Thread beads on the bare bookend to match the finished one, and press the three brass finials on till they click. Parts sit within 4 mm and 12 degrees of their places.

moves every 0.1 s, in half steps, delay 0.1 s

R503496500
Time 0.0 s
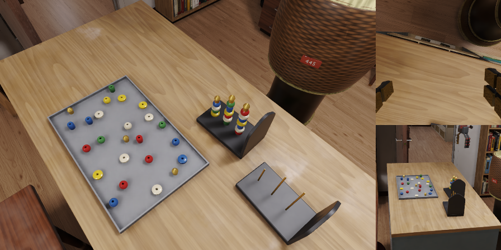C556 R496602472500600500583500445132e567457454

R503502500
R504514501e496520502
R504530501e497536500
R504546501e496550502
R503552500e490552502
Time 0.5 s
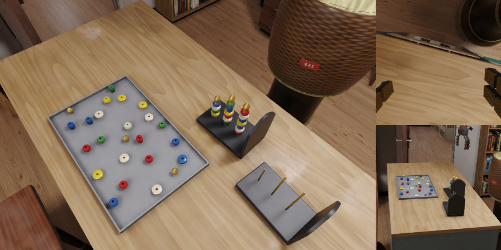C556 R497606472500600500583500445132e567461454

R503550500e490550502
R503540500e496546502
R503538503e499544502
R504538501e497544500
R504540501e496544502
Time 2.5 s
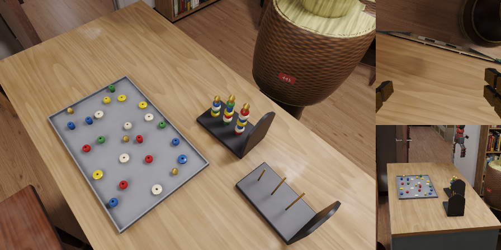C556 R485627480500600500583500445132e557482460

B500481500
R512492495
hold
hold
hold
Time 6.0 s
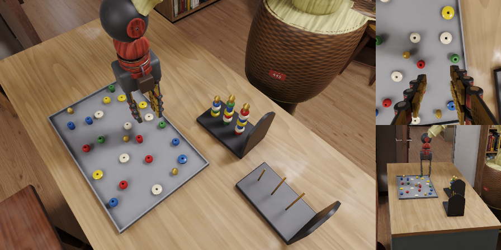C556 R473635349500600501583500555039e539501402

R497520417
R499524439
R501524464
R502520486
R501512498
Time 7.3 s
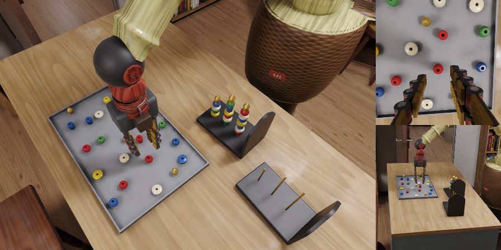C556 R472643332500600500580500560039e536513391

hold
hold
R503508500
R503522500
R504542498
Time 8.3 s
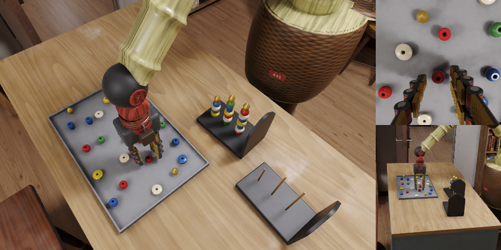C556 R472657332501600500580499560039e533521387

R503510503
hold
hold
hold
hold
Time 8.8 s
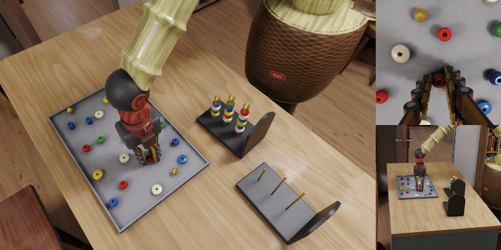C556 R472660332500600500580500560021e532523387

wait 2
R502484501
R503466500
R507438498
R517420496
R537410487
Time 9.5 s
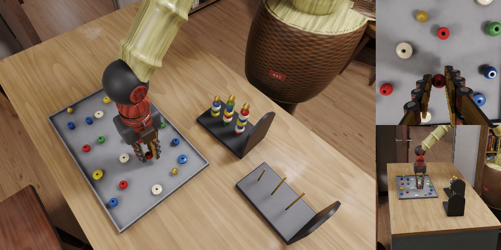C556 R473652332500600500580500560021e534519388

R563414477
R587428468
R599440463
R604452459
R604456459
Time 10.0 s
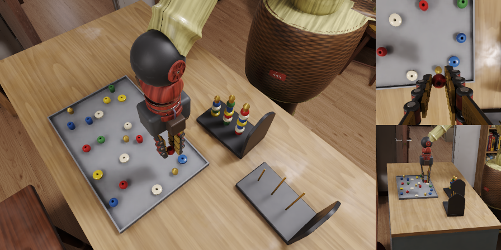C556 R491634324499600500580501560021e547505389

R606460461
R605460462
R606458461
R606458461500500500500
R604458459
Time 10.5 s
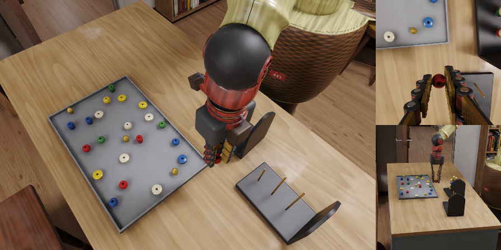C556 R518624314500600500580500560021e563496388

R603458461
R602458463
R602460463
R599464463
R594470466
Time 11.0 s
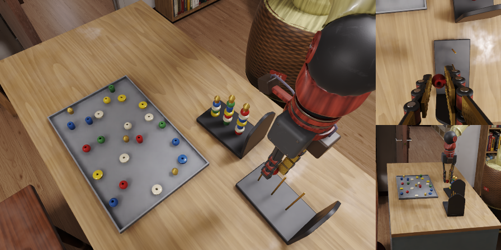C556 R545614303499600500580501560021e577490387

R578482472
R560496478
R536510488
R517516496
R504510501
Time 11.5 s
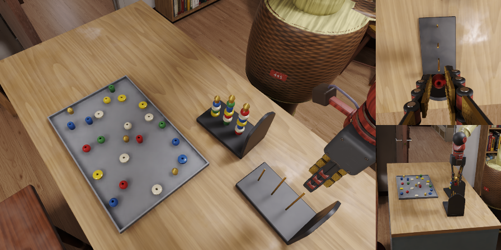C556 R561613297499600500580500560021e585490384

R500502503
hold
hold
hold
hold
hold
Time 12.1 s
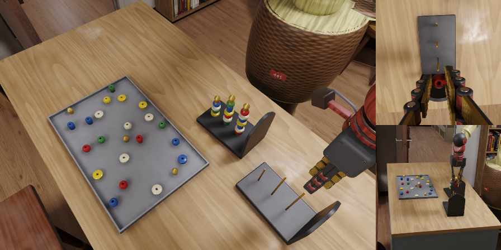C556 R561615297500600500580500560021e585490383

R498496506
hold
R499496504
hold
hold
R499508502
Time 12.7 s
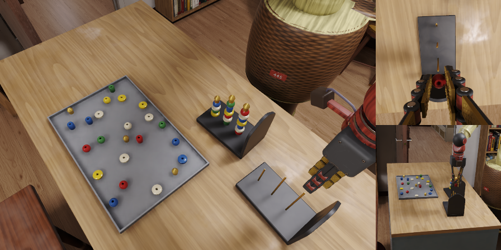C556 R561615297500600500580500560021e585490384

R500522500
R499540502
R500546503
R500540503
R500528503
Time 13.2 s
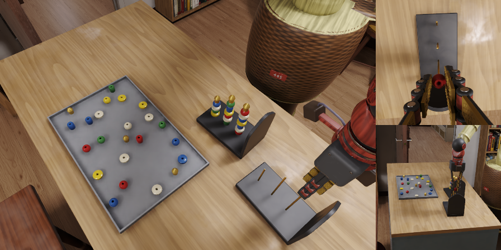C556 R561623296500600500580500560021e584494380

R500524503
R499534504
R499552504
R500566503
R500576503
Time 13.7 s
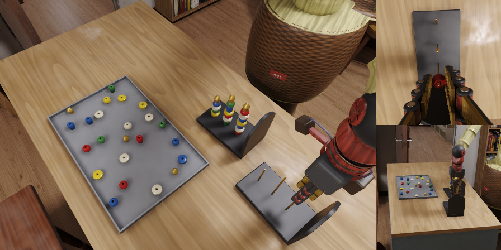C556 R561634296500600500580500560021e583498377

R500576503
R499572504
R499566504497500500518
R499550504
R500532503
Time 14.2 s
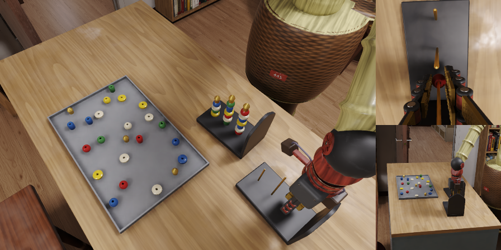C556 R561653296500600500580500560020e581509369

R500512503
R500502503500500500500
hold
hold
hold
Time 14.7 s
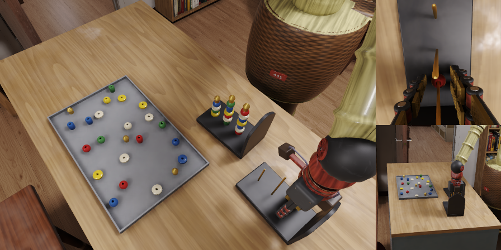C556 R561657296500600500580500560039e580512367

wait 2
R500482503
R500466503
R499440502
R499422504
R499400502
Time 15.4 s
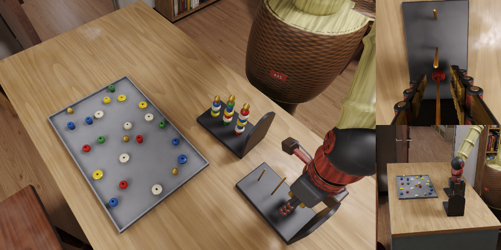C556 R561649296500600500580500560039e581508370

R500390503
R500386500
R496392502501500498504
R483410504501498498500
R465434507500496500500
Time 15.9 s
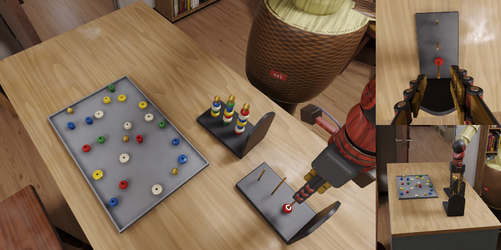C556 R560622296500600499580500560039e584494380

R437464513500494500500
R413486516500492500500
R398512519503492500500
R392526520502490501500
R394536521500490500500
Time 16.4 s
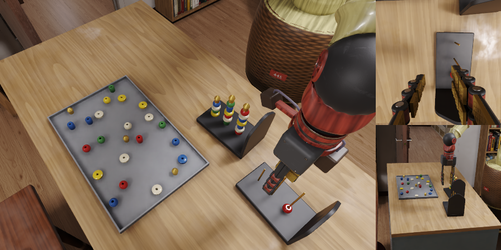C556 R541618299500600500576500565043e577493383

R395534519499488502500
R394534521499488502500
R394534521499488502500
R394536521499490502500
R395536519499490502500
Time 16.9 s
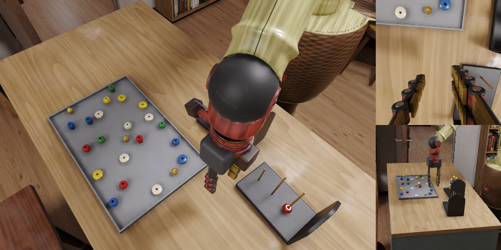C556 R514628304501600500569500572043e562502381

R395536519499490502500
R395536519499490502500
R401538519500492503500
R411540516500494503500
R432542516499496502500
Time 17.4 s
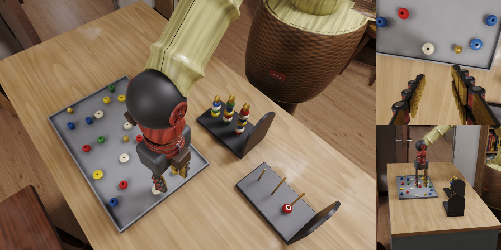C556 R488638308501600500563499578043e546514379

R453540510
R474530507
R490522502
R499510502
hold
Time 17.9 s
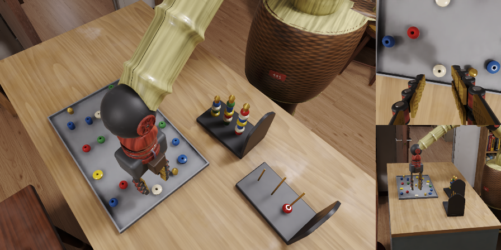C556 R478647310501600500562500579043e539523378

R502496501
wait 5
R504496501
hold
R502496501
hold
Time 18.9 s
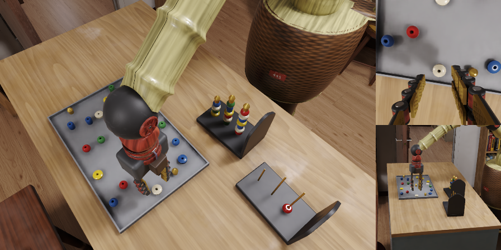C556 R479647310500600500562500578043e539524378

hold
R503510503
R505526504
R505544504
R503550503500500500479
R502544504
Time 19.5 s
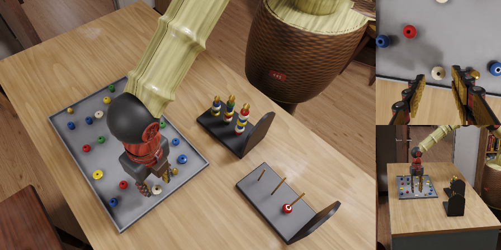C556 R479652310500600500562500578043e538527377

R502530504
R500510503
hold
hold
hold
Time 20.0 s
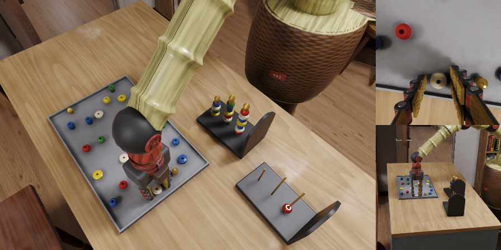C556 R479660310500600500562500578035e537531376

R502498501
hold
hold
R502484501
R502466501
R506438499
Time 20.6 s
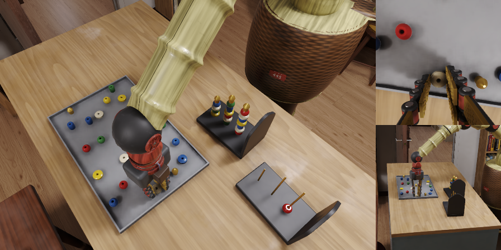C556 R479659310500600500562500578025e537531376

R516418500500502500500
R541404495500504500500
R567408491500508500500
R590420486502510501500
R601434485503510500500
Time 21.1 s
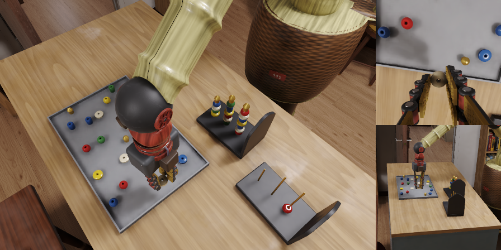C556 R486640309500600499564501577025e544516379

R608444483501510498500
R608448483501510498500
R609450485501512498500
R609450485500512497500
R611450486500512497500
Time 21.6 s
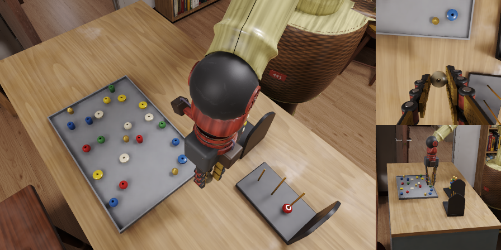C556 R513626304499600500571501570025e561502381

R609450485500510497500
R609450485501510498500
R608452483501510498500
R604454485501510498500
R598460486500508497500
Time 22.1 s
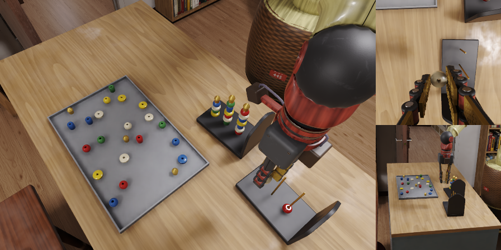C556 R541614300499600500578501563025e576492384

R584474490
R567492491
R541508495
R520514498
R506510502
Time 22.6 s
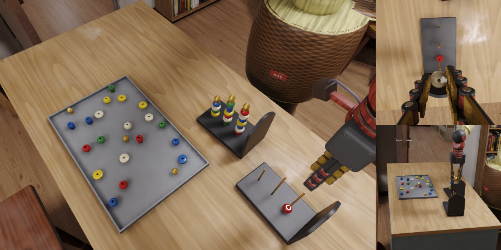C556 R560610297500600500580500560025e585489385

hold
hold
hold
hold
hold
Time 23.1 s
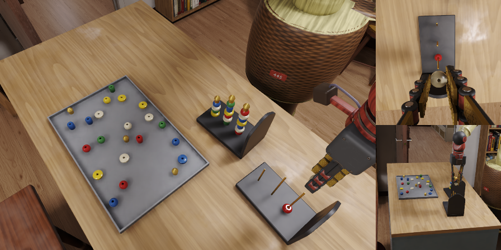C556 R561612296500600500580500560025e585489384

hold
R497496503
hold
hold
R499498504
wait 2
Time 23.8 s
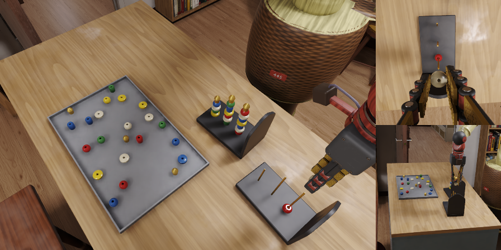C556 R561612296500600500580500560025e585489384

R500506503
R500520500
R500540500
R500552500
R500548503
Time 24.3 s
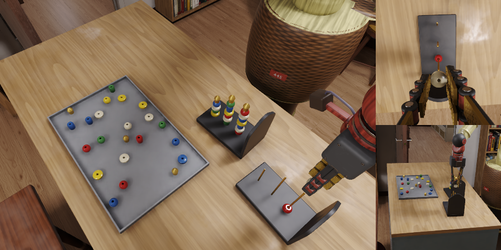C556 R561617296500600500580500560025e584492382

R500536503499502502500
R501526506
R501526506
R499536504
R499550502
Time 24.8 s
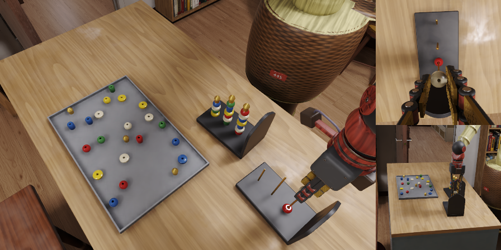C556 R561627296500600500580500560025e584496379

R499566502
R500570503
R501570506
R499562504498498499518
R499548504
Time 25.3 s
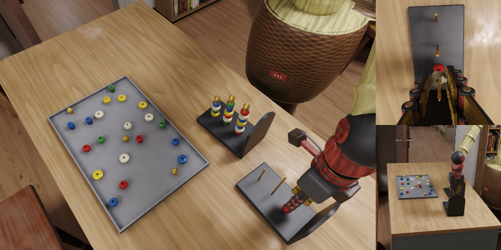C556 R561644296500600500580500560025e582504372

R500530503
R500512503499502502500
hold
hold
hold
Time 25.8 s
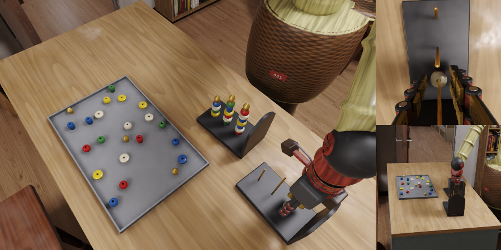C556 R561652296500600500580500560041e581509369

hold
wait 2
R500484503
R500466503
R500438503
R500418503
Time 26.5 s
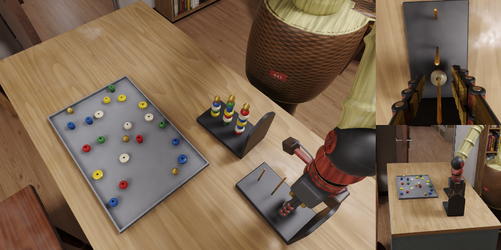C556 R561649296500600500580500560043e581507370

R500396503
R497388503
R493390505
R485404508501504498492
R463426519501512498500
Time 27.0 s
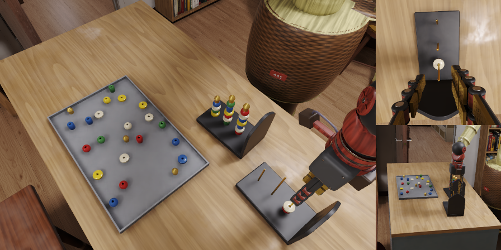C556 R561625296500600499580501560043e584495380

R436450533501520498500
R413476545500526500500
R400496552502530501500
R397510555502532501500
R395516553502534501500
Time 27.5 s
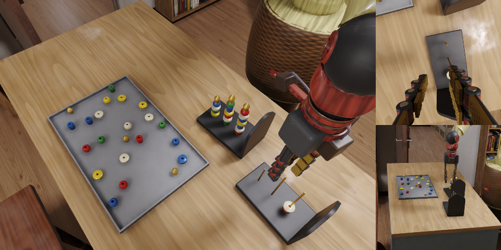C556 R544615304500600500589500545035e577489388

R398520553500536500500
R398520553499538502500
R398518553500538503500
R397518555500538503500
R398520553502540501500
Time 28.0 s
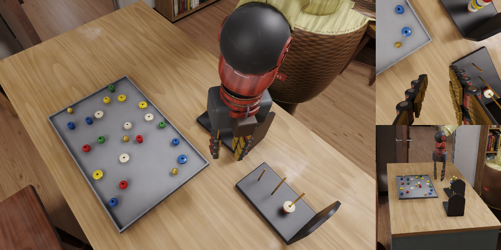C556 R518620317500600500599500514035e565492391

R398520553502540501500
R400520552502540501500
R400518552499540502500
R401518553499540502500
R398518553500540503500
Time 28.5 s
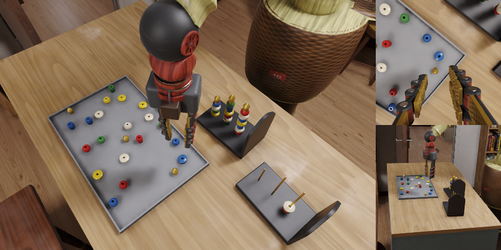C556 R492626330501600500598499479035e551498394

R398520553500538503500
R400520552500538503500
R400520552500538503500
R400518552502536501500
R400518552502534501500
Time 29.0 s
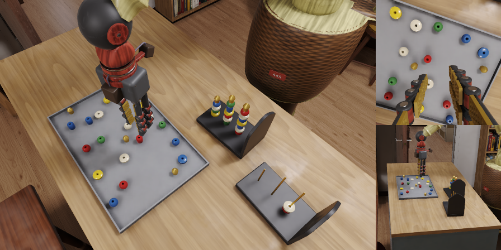C556 R465631343500600500585500447035e536506398

R400520552500534503500
R401520550500532503500
R402520551500530503500
R408520548500524503500
R416524544500516503500
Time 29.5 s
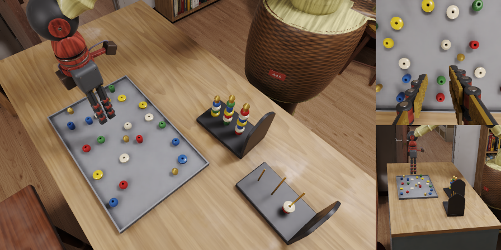C556 R439637356501600500566500425035e520520403

R432528534499508502500
R451532524
R474530515
R492522506
R502510501
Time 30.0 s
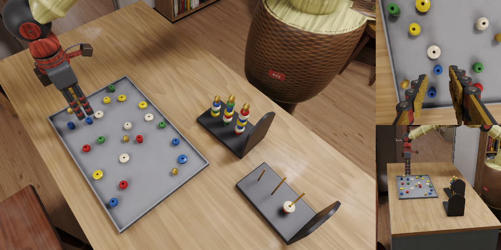C556 R423645364501600500560499420035e510534406

R503498500500500503500
R502494501
hold
hold
hold
